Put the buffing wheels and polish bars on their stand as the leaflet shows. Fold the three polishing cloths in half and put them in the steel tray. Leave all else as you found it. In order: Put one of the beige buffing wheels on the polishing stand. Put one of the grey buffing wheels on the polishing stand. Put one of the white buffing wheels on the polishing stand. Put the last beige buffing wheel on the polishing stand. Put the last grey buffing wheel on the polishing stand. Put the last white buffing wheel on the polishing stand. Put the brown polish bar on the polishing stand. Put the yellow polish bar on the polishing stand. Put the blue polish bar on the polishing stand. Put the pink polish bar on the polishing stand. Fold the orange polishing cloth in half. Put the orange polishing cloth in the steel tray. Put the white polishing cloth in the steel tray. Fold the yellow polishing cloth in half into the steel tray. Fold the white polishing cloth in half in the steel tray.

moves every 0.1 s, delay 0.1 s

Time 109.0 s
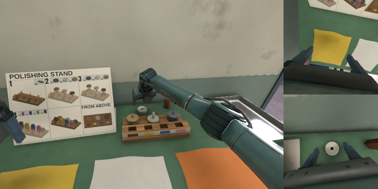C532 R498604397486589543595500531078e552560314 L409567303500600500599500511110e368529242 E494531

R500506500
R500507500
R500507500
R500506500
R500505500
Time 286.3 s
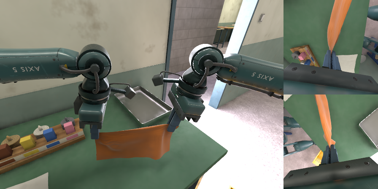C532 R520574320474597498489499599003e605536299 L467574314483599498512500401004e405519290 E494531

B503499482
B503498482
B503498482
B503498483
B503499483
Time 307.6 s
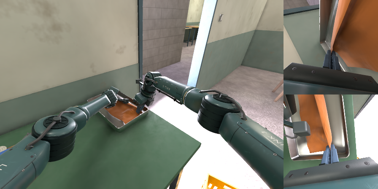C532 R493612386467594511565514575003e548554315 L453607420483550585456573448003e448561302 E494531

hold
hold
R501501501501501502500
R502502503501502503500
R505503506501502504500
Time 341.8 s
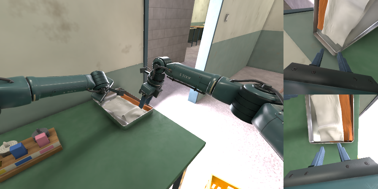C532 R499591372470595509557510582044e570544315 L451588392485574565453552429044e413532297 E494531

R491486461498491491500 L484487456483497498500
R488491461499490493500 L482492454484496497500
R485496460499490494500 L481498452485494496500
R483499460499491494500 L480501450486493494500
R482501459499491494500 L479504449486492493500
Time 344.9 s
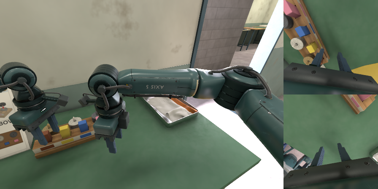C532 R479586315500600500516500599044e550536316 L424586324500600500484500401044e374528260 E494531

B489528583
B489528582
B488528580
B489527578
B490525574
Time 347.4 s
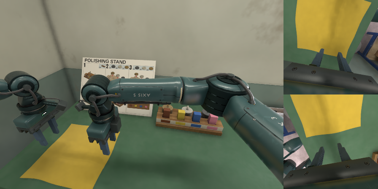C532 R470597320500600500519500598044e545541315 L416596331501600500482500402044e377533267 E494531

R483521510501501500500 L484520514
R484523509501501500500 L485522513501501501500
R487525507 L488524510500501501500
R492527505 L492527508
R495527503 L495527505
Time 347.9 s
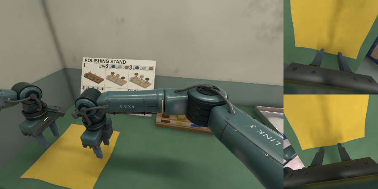C532 R462609324500600500520500598044e536548314 L409609337500600499480499402044e379538270 E494531

R498523501 L498523502
R499516500 L499516500501500500500
R500508500 L500509500
R500503500
hold
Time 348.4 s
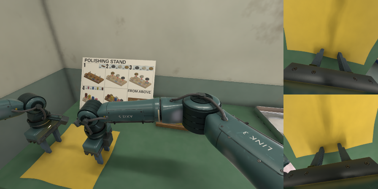C532 R462617324500600500520500598044e535552313 L409616338500600500480500402044e379541271 E494531

hold
R500501500 L500501500
R500502500 L500502500
R500503500 L500503500
R500504500
R500504500
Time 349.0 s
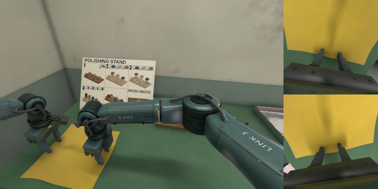C532 R462618324500600500520500598044e535552313 L408616338500600501480500402044e379541271 E494531

R500505500 L500504500
hold
R500504500
L500505500
hold
R500503501500501500497 L500504500499500500497
hold
R500504502
hold
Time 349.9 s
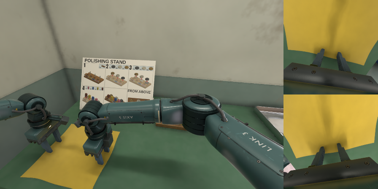C532 R462617324500600499521501598041e535552313 L409616338500600501480501402041e379541272 E494531

R500503501501500499495 L500505499499500500495
hold
R501504502
hold
R501504502501500500495 L500505499499501500494
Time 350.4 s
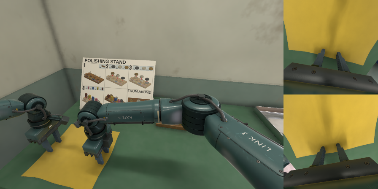C532 R461618324500600499520501598037e535552313 L409616338500600501480501402037e379541272 E494531

hold
hold
hold
R501504503501501500494 L499505498499500500495
hold
R501503503501500499500
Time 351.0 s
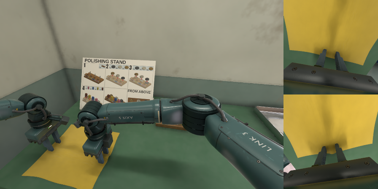C532 R461618324499600500521501598028e536552313 L409616338500600501479501402028e379541272 E494531

hold
R501504503500500499495 L500505499499500500495
hold
R501504502
hold
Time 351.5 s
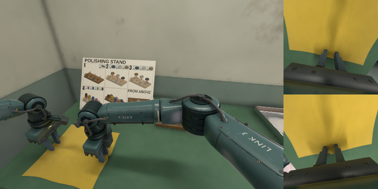C532 R461618324500600499520501598024e535552313 L409616338500600501479501402024e379541272 E494531

R501504502501500500495 L499505499499500500494
hold
hold
hold
R501504502501500499494 L499505498499500500495
hold
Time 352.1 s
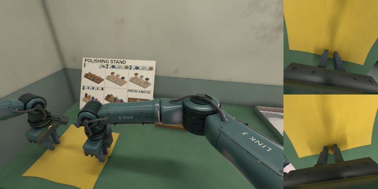C532 R461618324499600500520501598016e535552313 L409616338500600501479501402016e379541272 E494531

hold
R501504502500501500500 L500505499
R501504502500501500492 L500505499499500500493
R501504502500500500492 L500505499499500500493
R501504502501500499500
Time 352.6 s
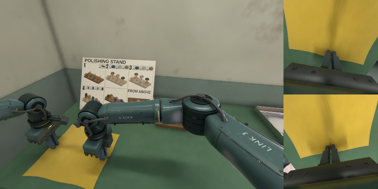C532 R461618324499600500520501598006e535552313 L409616338500600501479501402007e379541272 E494531

hold
hold
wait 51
L499502499
L499499499499500500538
hold
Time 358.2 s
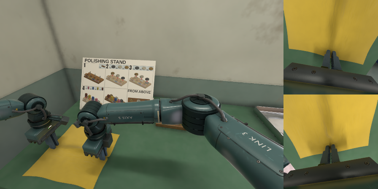C532 R461617324500600500520500598006e535552313 L409616338500600500479500402009e379541271 E494531

R502503502 L500499500
hold
hold
L500502500
L500504501
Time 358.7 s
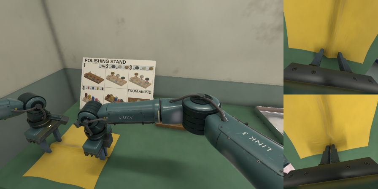C532 R461617324500600500520500598006e535552313 L409616338500600500479500402045e379541271 E494531

hold
R501503501500500500495
L500503500
hold
hold
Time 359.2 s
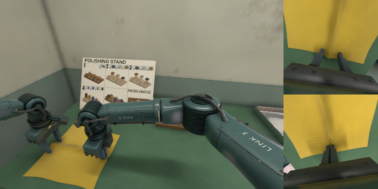C532 R461618324499600500520500598003e536552313 L409616338500600501479501402045e379541271 E494531

hold
hold
hold
L500504500
hold
L500504500499500500495
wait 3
L500504499499500500496
hold
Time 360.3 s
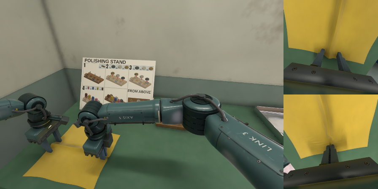C532 R461618324499600500520500598003e536552313 L409616338500600501479501402037e379541272 E494531

hold
L499505498
L499505498499500500494
hold
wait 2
L499505499499500500495
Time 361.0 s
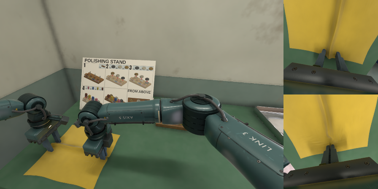C532 R461618324499600500520500598003e535552313 L409616338500600501480501402032e379541271 E494531

hold
hold
hold
L499504498499500500494
hold
L499505499
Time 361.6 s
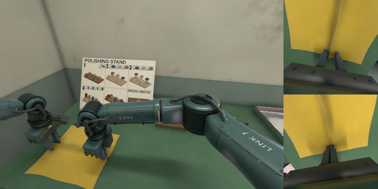C532 R461618324499600500520500598003e536552313 L409616338500600501479501402023e379541271 E494531

hold
L500505499499500501495
hold
hold
L499504498
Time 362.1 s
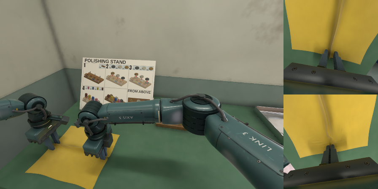C532 R461618324499600500520500598003e536552313 L409616338500600501480501402019e379541272 E494531

L499504498499500500495
hold
L500505499
hold
L499505499499500500493
L499504499499500500493
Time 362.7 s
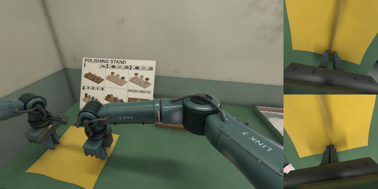C532 R461618324499600500520500598003e536552313 L409616338500600501480501402007e379541272 E494531

L499505498
hold
hold
hold
L499504498
hold
L499505498
hold
hold
hold
hold
hold
hold
hold
hold
hold
hold
L499504498
hold
L499505498
hold
hold
hold
hold
hold
hold
hold
hold
hold
hold
hold
L499504498
hold
L499505498
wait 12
L499504498
hold
L499505498
hold
hold
hold
hold
hold
hold
hold
hold
hold
L499504498
L499503498
hold
hold
hold
hold
hold
L499502498
L499501498
L499501499499500500495
hold
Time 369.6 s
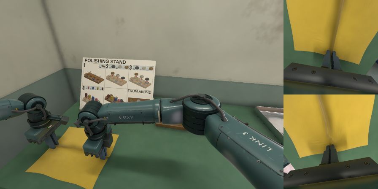C532 R461617324499600500520500598003e536552313 L409616338500600500480500402003e379541271 E494531

L500501500
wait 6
R501499501500501499500 L500497500
R501494501 L500493500500501500500
R501488500500501499500 L500487500
R500483500500501500500 L500482500500501500500
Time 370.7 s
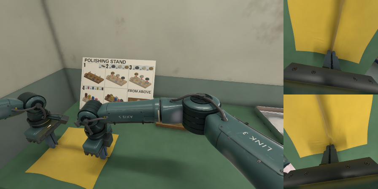C532 R462616324500600500521500598003e536551313 L409614338500600500479500402003e379540271 E494531

R500481500500502500500 L500480500500501500500
R500480500 L500480501500502500500
R500479500500502499500 L500480501
R500479500 L500479500500502500500
R500478499500501500500 L500478500
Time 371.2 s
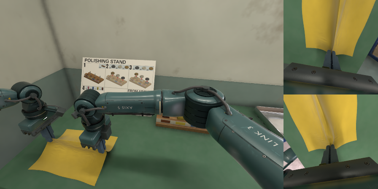C532 R462605324501600500524500597003e536545313 L409604338500600500477500403003e378537270 E494531

R501477499500501501500 L501477500500501500500
R502475499500501501500 L502475499501501501500
R503474499500501501500 L502474498501500502500
R504473498501500502500 L503475497500499502500
R504475498501499503500 L504476497500499502500
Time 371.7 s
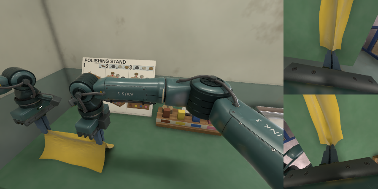C532 R463592324499600501525500597003e538538314 L409591337498600501475500403003e378532268 E494531

R505478498 L505478496500500502500e502487499
R506480497500499502500 L505481495501499503500
R508484496500498502500 L507485494501498503500
R511486495500498502500 L510487492500498502500
R515487495500497501500 L514487489500497502500
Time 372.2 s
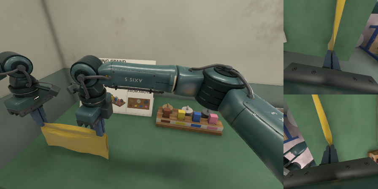C532 R466582322495600501523500597003e545534315 L413581334494600502478500403003e379527268 E494531

R518488494500496501500 L517488486500496502500
R522489492500495501500 L520489484501495503500
R524490491500494501500 L523491481501494503500
R527492490500494501500 L526492479500494503500
R527494490500494501500 L526494479500494502500
